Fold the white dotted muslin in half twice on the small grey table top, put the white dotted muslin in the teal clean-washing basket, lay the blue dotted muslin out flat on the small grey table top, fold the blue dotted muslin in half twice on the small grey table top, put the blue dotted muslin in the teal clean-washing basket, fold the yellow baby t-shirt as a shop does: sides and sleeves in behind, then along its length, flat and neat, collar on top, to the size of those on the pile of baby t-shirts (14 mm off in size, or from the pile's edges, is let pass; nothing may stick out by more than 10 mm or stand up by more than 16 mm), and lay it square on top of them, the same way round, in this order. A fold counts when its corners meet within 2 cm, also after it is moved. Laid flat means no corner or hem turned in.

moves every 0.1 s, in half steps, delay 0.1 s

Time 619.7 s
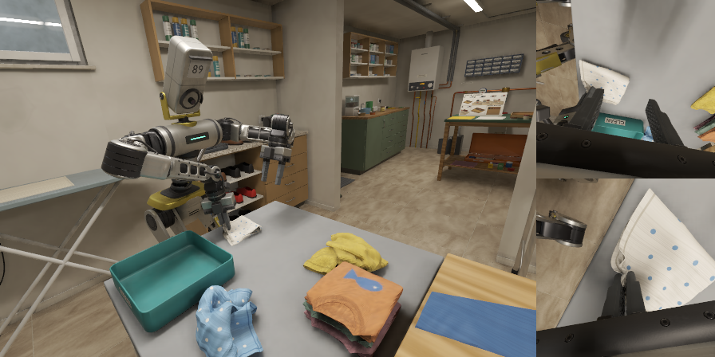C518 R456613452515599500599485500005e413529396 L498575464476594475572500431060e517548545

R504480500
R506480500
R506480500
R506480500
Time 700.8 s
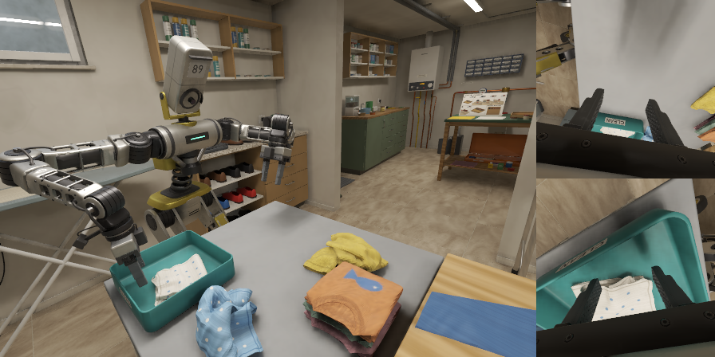C518 R412604383512599507448500586072e340531403 L498575464476594475572500431060e517548545

hold
R506500498498498502496
R512502493496494504492
R518504489494490506500
R522504489494488506496
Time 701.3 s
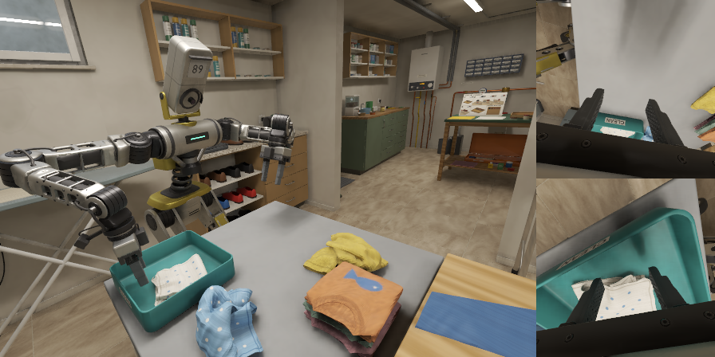C518 R414604382510599506446500584064e343533401 L498575464476594475572500431060e517548545

R525506487492486506500
R525508487492486508496
R524512489492488508500
R522514489492490506500
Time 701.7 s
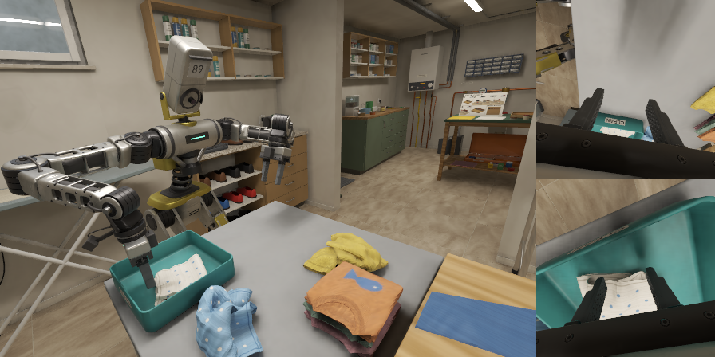C518 R420606379503600501437501578056e350538398 L498575464476594475572500431060e517548545

R512522493496492504500
R504528498
R500522500500500500500
R500512500
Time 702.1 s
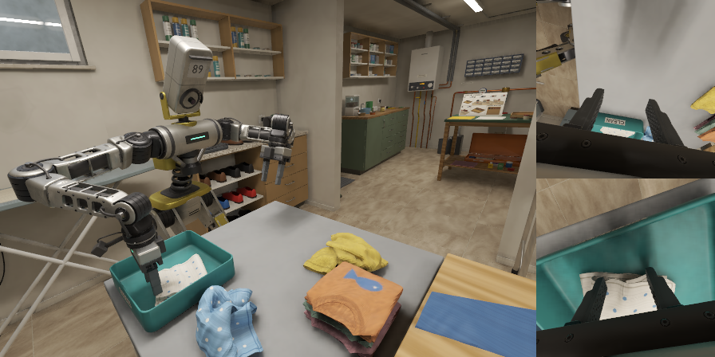C518 R421611378501600499434501575056e353540396 L498575464476594475572500431060e517548545

R500508500
R500508500
R500508500
R498508500500500500504
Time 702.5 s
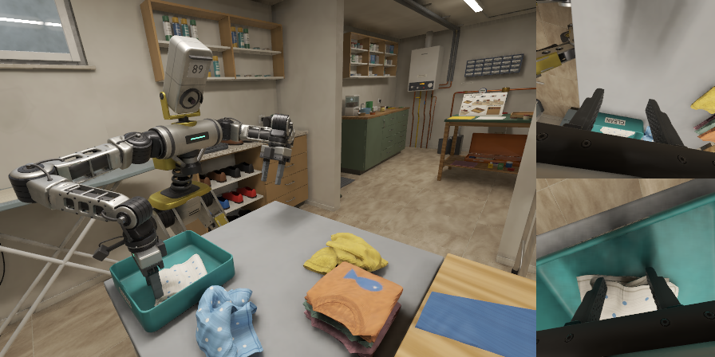C518 R421612378501600499434502576056e353541396 L498575464476594475572500431060e517548545

R498508502500502500500
R496508502500502500507
R496508504500502502500
R494508506500502502504
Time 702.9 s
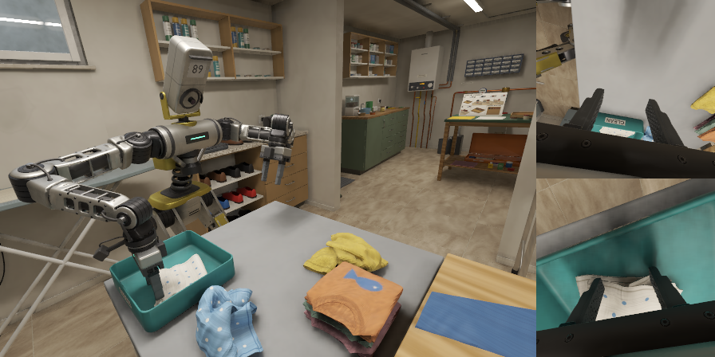C518 R421612378502600498435503576064e353540397 L498575465476594475572500431060e517548545

R494508506502504502500
R494508506502504500505
R496508506
R496508508500502502504
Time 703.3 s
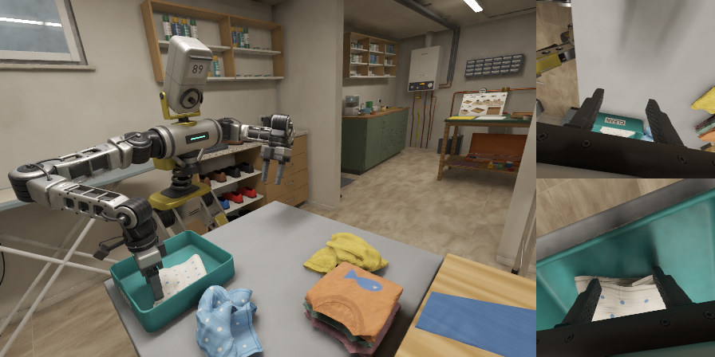C518 R421612379502600499437502578072e352540397 L498575465476594475572500431060e517548545

R494508506500502502500
R496508506500502500504
R496508506500504500500
R496508506502504502505
